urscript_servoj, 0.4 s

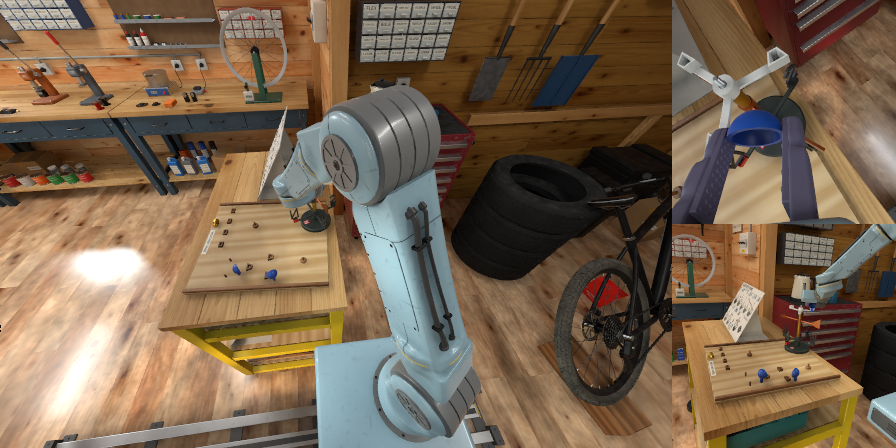R joints -34 24 -4 114 -96 46 -67, 587 161 260, 73 -33 -59, -43 -90 -2, 36. Torso joints 583. Base. Camera 18 175 709, 67 -8 -74, -11 -99 0
servoj([-0.5864, 0.4222, -0.0758, 1.9843, -1.6821, 0.7989, -1.1679])
rq_move(127)
set_torso([0.583])
set_base([0.000, 0.000, 0.0000])

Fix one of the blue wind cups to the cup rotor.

servoj([-0.4456, 0.4060, -0.1052, 2.0468, -2.3109, 0.6041, -0.7627])
rq_move(161)
set_base([0.000, 0.000, 0.0001])
